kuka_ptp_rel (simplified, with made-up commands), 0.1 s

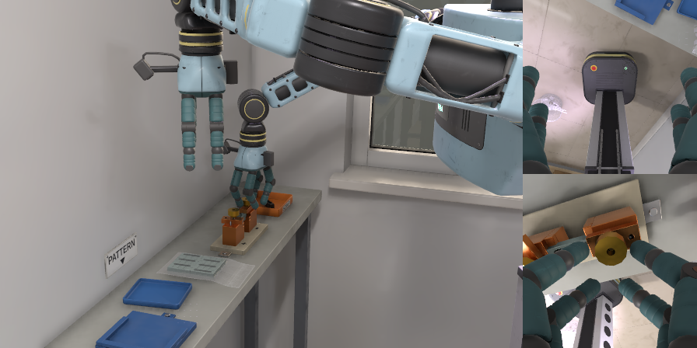R joints 39 86 -66 88 88 -62 131, 378 -532 86, 0 0 -100, -63 -77 0, 32, tips 18 -24 131, 19 24 131, -19 16 129, -19 -17 129. L joints 103 13 -88 78 -79 97 -23, 484 2 360, 0 0 -100, 0 -100 0, 112, tips 19 66 131, 19 -66 131, -19 -66 131, -19 66 131. Torso joints 788. Base. Camera 478 938 618, -8 -95 -30, -100 8 1

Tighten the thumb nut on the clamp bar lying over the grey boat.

R: PTP_REL {A1 -0.28, A2 -0.16, A3 0.39, A4 -0.84, A5 0.16, A6 -0.25, A7 -13.90}
R: GRIP(33.0)
R: SET_middle({middle_x 0.0, middle_y 1.1, middle_z 0.1})
R: SET_ring({ring_x 0.0, ring_y -2.0, ring_z 0.6})
